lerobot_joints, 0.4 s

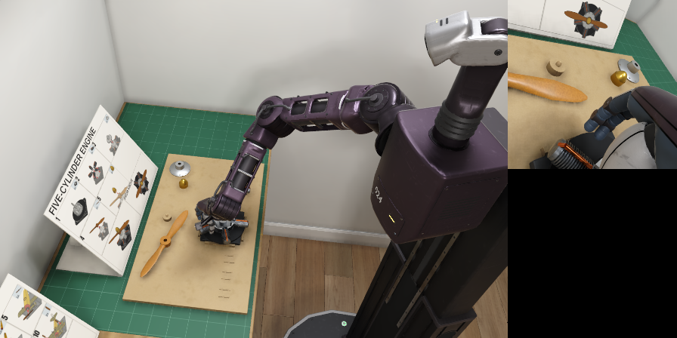R joints 45 47 -92 82 27 -74 134, 432 -332 66, 1 2 -100, 29 -96 -2, 49, tips 12 8 105, 20 70 105, 6 70 105, -8 34 50, -18 33 46. Torso joints 870. Base. Camera 549 476 1179, -20 -65 -73, -97 24 5
{"j1.pos": 45.1, "j2.pos": 47.2, "j3.pos": -91.9, "j4.pos": 81.8, "j5.pos": 27.3, "j6.pos": -74.4, "j7.pos": 134.1, "grip.pos": 60, "thumb_x.pos": 12.2, "thumb_y.pos": 8.4, "thumb_z.pos": 104.6, "index_x.pos": 19.7, "index_y.pos": 69.6, "index_z.pos": 105.4, "middle_x.pos": 5.5, "middle_y.pos": 69.7, "middle_z.pos": 105.3, "ring_x.pos": -8.4, "ring_y.pos": 34.2, "ring_z.pos": 50.2, "little_x.pos": -18.0, "little_y.pos": 33.2, "little_z.pos": 46.1, "t1.pos": 869.5, "forward.pos": 0.0, "left.pos": 0.0, "turn_left.pos": 0.0}

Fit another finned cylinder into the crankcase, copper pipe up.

{"j1.pos": 49.6, "j2.pos": 59.0, "j3.pos": -93.9, "j4.pos": 96.4, "j5.pos": 33.3, "j6.pos": -81.2, "j7.pos": 140.2, "grip.pos": 63, "thumb_x.pos": 12.3, "thumb_y.pos": 7.7, "thumb_z.pos": 104.5, "index_x.pos": 19.6, "index_y.pos": 71.0, "index_z.pos": 105.3, "middle_x.pos": 5.5, "middle_y.pos": 71.0, "middle_z.pos": 105.1, "ring_x.pos": -8.4, "ring_y.pos": 33.8, "ring_z.pos": 54.4, "little_x.pos": -17.8, "little_y.pos": 33.4, "little_z.pos": 47.4, "t1.pos": 870.0, "forward.pos": -0.1, "left.pos": 0.0, "turn_left.pos": 0.0}
